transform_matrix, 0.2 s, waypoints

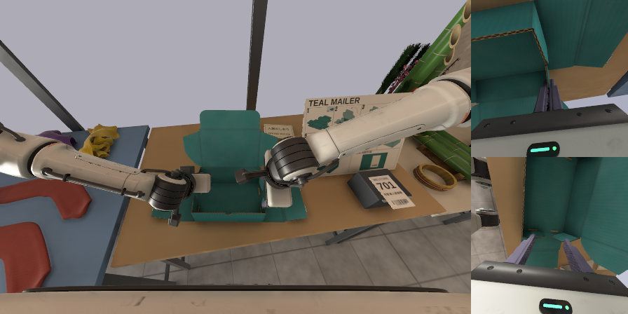R 386 -95 90, 28 0 -96, 96 -1 28, 75. L 462 132 56, 64 -1 -77, 2 100 0, 2. Base. Head 0 50. Camera 146 0 541, 64 0 -77, 0 -100 0
right matrix: 0.009 0.959 0.284 0.386 1.000 -0.011 0.004 -0.095 0.007 0.284 -0.959 0.090; gripper: 0.075
left matrix: -0.766 0.015 0.643 0.462 0.009 1.000 -0.013 0.132 -0.643 -0.004 -0.766 0.056; gripper: 0.002
base: 0.000 0.000 0.000
head: 0.001 0.873

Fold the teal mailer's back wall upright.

right matrix: 0.015 0.982 0.189 0.388 1.000 -0.014 -0.005 -0.095 -0.002 0.189 -0.982 0.078; gripper: 0.076
left matrix: -0.539 -0.003 0.843 0.446 -0.003 1.000 0.002 0.130 -0.843 -0.001 -0.539 0.048; gripper: 0.000
head: 0.003 0.872
